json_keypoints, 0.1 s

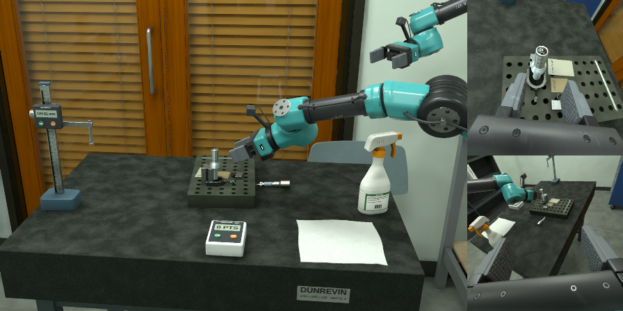R 549 -334 1194, 76 62 -20, 63 -78 -2, 94. L 945 83 1001, 89 -4 -46, -4 -100 1, 50. Camera 671 1413 1538, 20 -91 -38, -98 -21 0
{"right": {"points": [458.1, -408.4, 1218.5, 513.6, -290.0, 1195.0, 585.1, -378.8, 1193.1]}, "left": {"points": [838.6, 88.4, 1055.5, 943.7, 48.3, 1000.9, 946.6, 118.7, 1000.3]}}

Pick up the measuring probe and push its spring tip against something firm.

{"right": {"points": [458.0, -408.2, 1218.5, 513.5, -289.9, 1195.0, 585.0, -378.7, 1193.1]}, "left": {"points": [801.0, 55.0, 1049.3, 901.6, 20.2, 983.8, 901.1, 90.7, 983.4]}}
